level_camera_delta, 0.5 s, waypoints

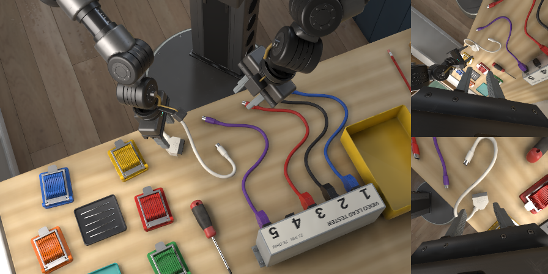R -124 1328 653, 25 97 -2, -15 1 -99, 60. L 65 1067 609, -39 92 7, 62 32 -72, 33. Camera 1417, -2 90 43, 100 2 0

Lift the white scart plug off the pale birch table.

R519572496497504503500 L496501501500500501500
